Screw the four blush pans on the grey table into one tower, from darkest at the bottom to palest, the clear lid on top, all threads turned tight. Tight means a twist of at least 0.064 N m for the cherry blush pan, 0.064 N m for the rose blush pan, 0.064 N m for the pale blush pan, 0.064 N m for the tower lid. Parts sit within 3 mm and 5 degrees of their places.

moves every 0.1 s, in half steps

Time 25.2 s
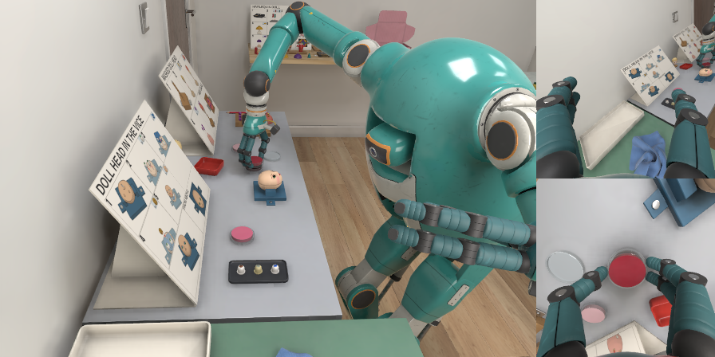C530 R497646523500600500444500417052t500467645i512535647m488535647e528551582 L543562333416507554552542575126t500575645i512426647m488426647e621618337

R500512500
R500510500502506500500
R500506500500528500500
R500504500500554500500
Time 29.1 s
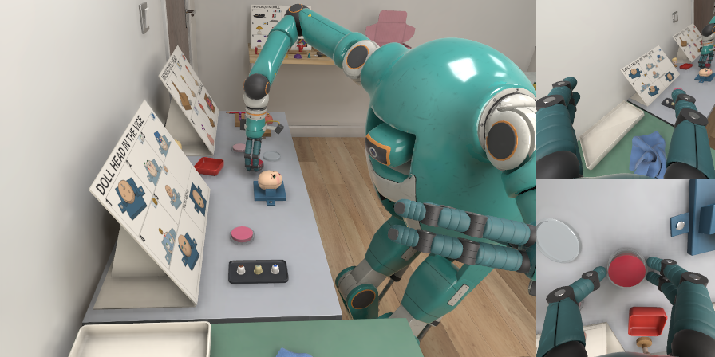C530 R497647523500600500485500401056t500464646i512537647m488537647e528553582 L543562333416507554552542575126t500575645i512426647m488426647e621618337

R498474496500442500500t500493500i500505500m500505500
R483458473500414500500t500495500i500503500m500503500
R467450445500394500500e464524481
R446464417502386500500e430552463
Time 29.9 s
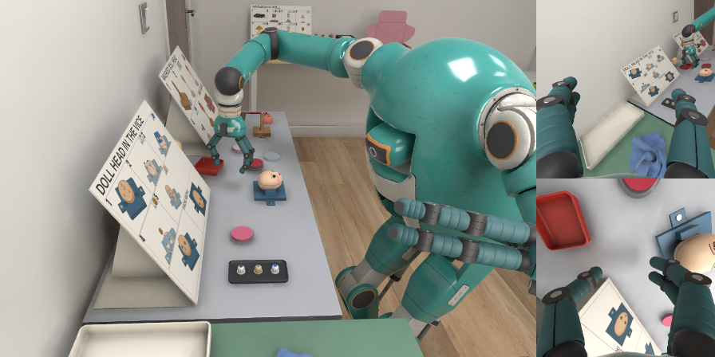C530 R479636493501600500597499477065t500458646i512541647m488541647e505570563 L542562333416507554552542574126t500575645i512426647m488426647e621618337

R481502369500386502500
R505500369500386502500
R528502371500384502500
R546502371498384502500
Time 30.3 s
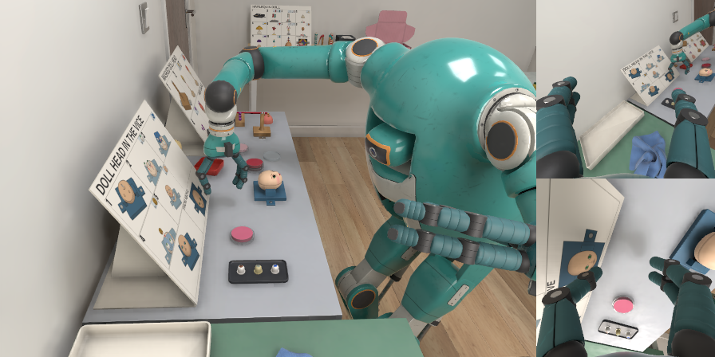C530 R478636468501600500586499551065t500458646i512541647m488541647e492578538 L542562333416507554552542575126t500575645i512426647m488426647e621618337

R556506378498384502500e475508390
R556516390500384502500
R549526407500388500500
R531530443500406500500
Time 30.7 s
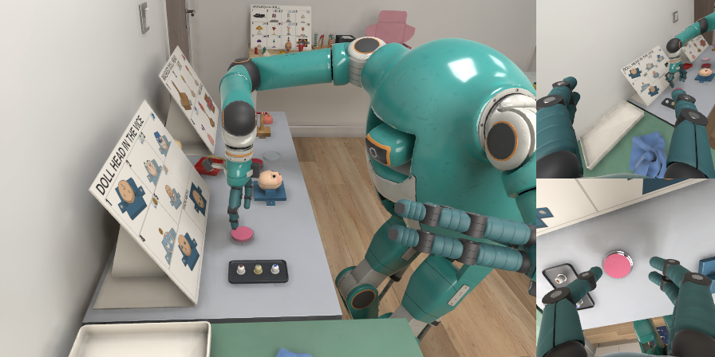C530 R490638442500600501515499599065t500458646i512541647m488541647e488580515 L543562333416507554552542575126t500575645i512426647m488426647e621618337

R512526475498428500500
R503516494498458500500
hold
hold
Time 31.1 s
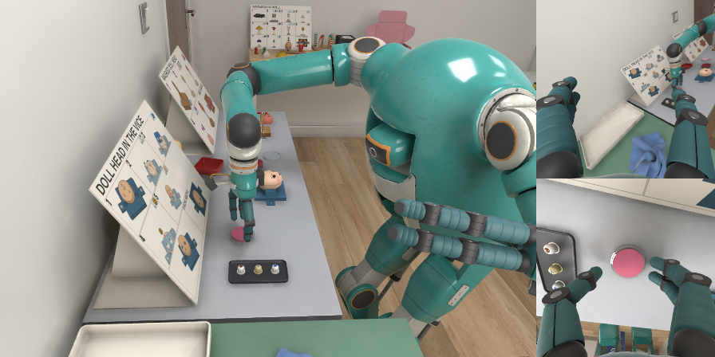C530 R493643437500600500471500596065t500458646i512541647m488541647e489582512 L543562333416507554552542574126t500575645i512426647m488426647e621618337

hold
R498514504
R499530508502500500500
R499530506
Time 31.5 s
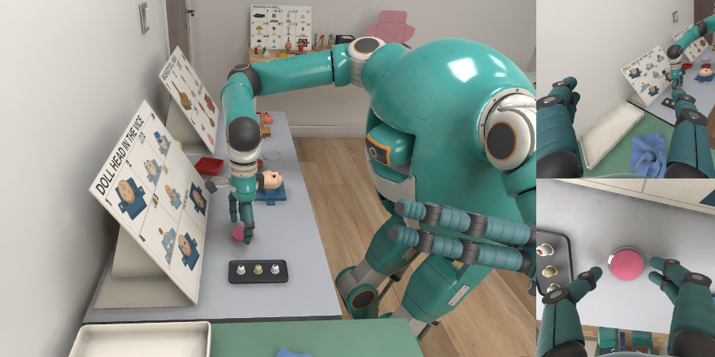C530 R493646437500600500471499596065t500458646i512541647m488541647e489583513 L543562333416507554552542575126t500575645i512426647m488426647e621618337

R500520500t500501500i500499500m500499500
R500514500t500504500i500497500m500497500
R500510500t500503500
Rt500505500i500495500m500495500
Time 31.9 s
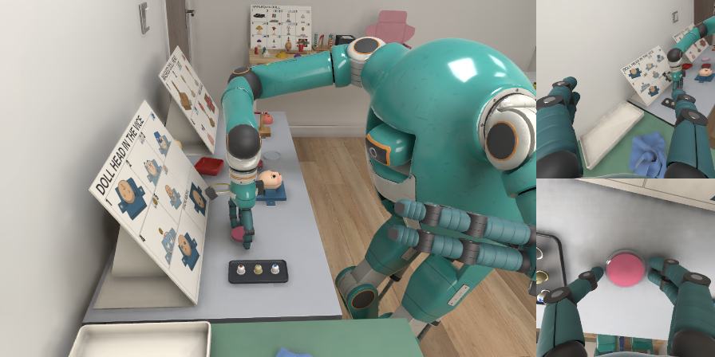C530 R493649438500600501471499596061t500461646i512539647m488540647e489585513 L543562333416507554552542575126t500575645i512426647m488426647e621618337

Rt500505500i500495500m500495500
Rt500505500i500495500
Rt500505500i500495500m500495500
Rt500501500i500499500m500495500
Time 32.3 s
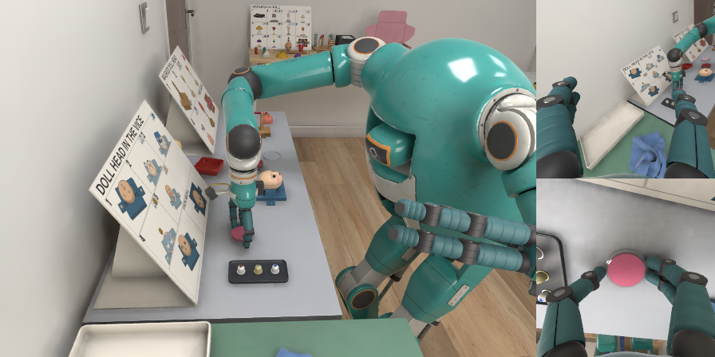C530 R493649437500600501471499596054t500464646i512535647m488536647e489585512 L543562333416507554552542575126t500575645i512426647m488426647e621618337

Rt500503499i500498500m500498500
Rt500508498i500494499m500496499
Rt500512498i500491499m500493499
Rt500512498
Ri500490499m500492499
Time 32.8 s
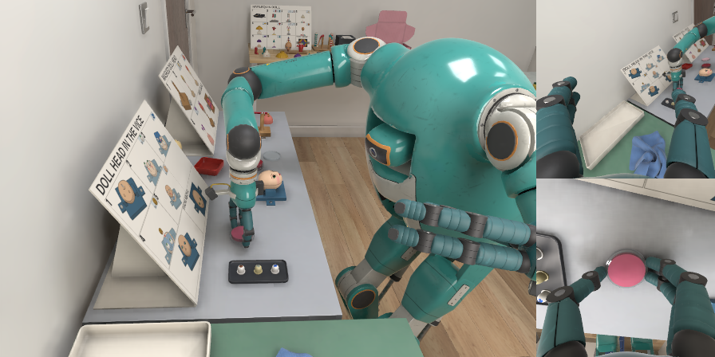C530 R493649437500600501471499596052t500466645i512535646m488535646e489585512 L543562333416507554552542575126t500575645i512426647m488426647e621618337

R500496500t500511498
R500490502500498500500m500491499
R498480504500480500500
R495472511500460500500
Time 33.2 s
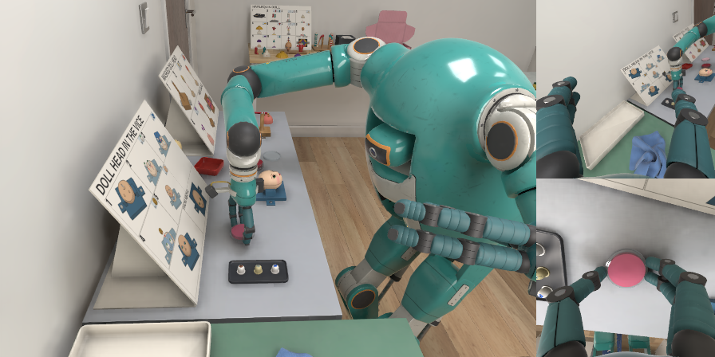C530 R493647438500600501465499594052t500466645i512535647m488534646e489584513 L543562333416507554552542575126t500575645i512426647m488426647e621618337

R482466538500442500500
R467462572500430498500
R457472597500424498500
R455488613500422500500
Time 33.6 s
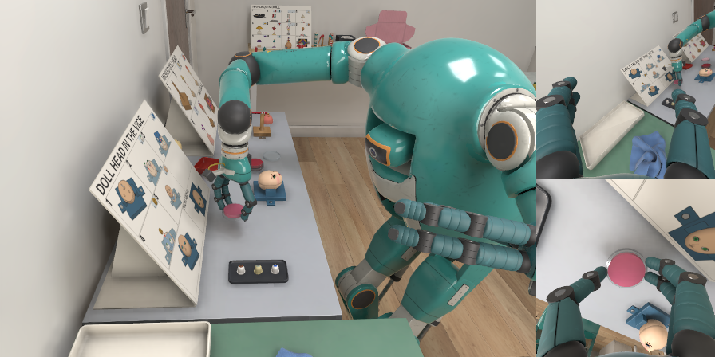C530 R486640452500600500424500565052t500466645i512535647m488534646e489577527 L543562333416507554552542574126t500575645i512426647m488426647e620618337

R460496622500422500500
R470498625502422500500
R482500626502422500500
R492500627502422500500
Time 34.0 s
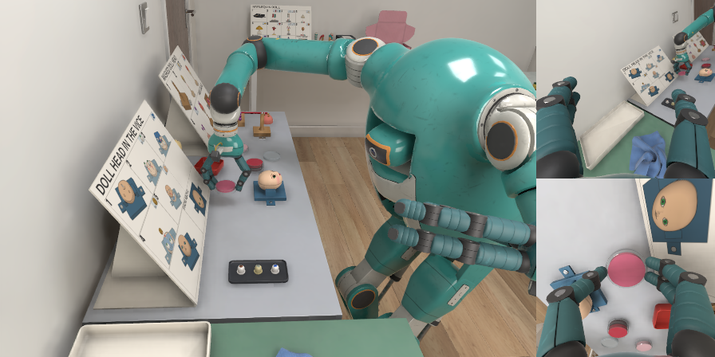C530 R479640479500600500401500512052t500466645i512535647m488534646e497570552 L543562333416507554552542575126t500575645i512426647m488426647e621618337

R500498629502422500500
R506498628500422500500
R512500623500422500500
R515500611502424500500
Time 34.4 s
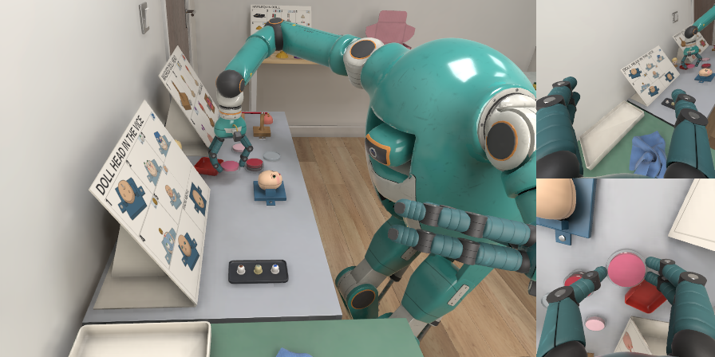C530 R480640507500600500411500455052t500466645i512535647m488534646e513560572 L543562333416507554552542575126t500575645i512426647m488426647e620618337

R512498579502434500500
R507498548502450498500
R502500522502472498500
R499500506500490500500
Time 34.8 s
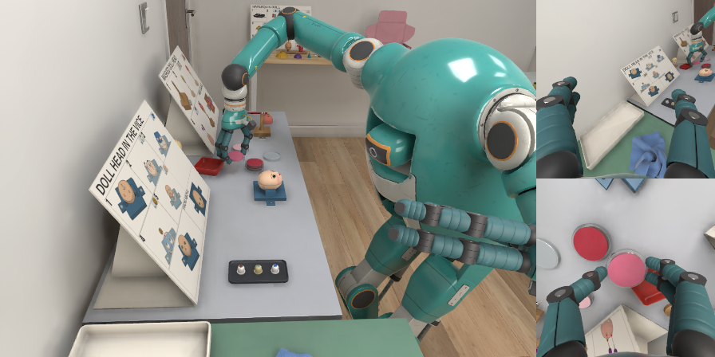C530 R482640519500600500433501426052t500466645i512535647m488534646e521555578 L543562333416507554552542575126t500575645i512426647m488426647e621618337

R500500500
hold
R502500500
R512500503500496500500
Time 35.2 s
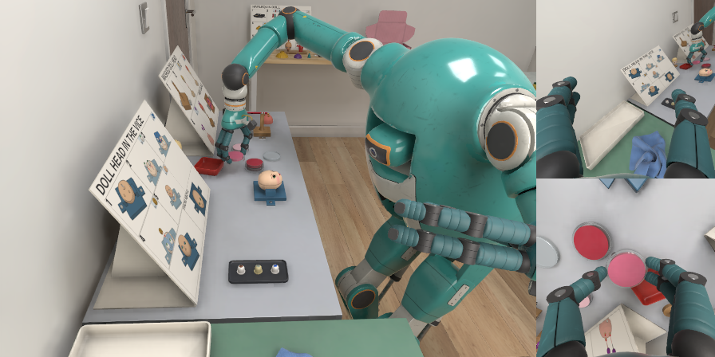C530 R482640519500600500434500425052t500466645i512535647m488534646e521554578 L543562333416507554552542575126t500575645i512426647m488426647e621618337

R529500507500492500500
R556502515500490500500
R572504517500488500500
R558506515500488500500
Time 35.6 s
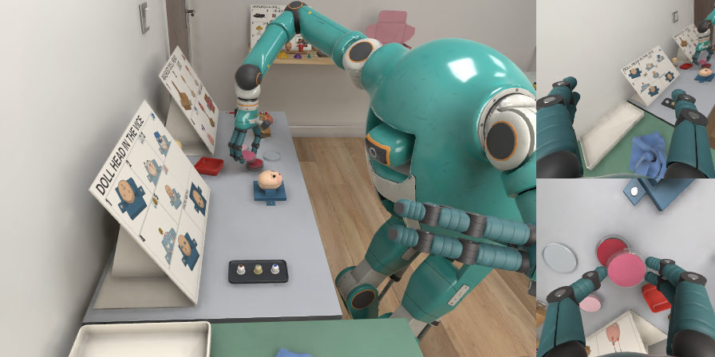C530 R493640522500600500440500420052t500466645i512535647m488534646e528550581 L543562333416507554552542574126t500575645i512426647m488426647e621618337

R531510507500492500500
R512514503500496498500
R502514502
R500512500
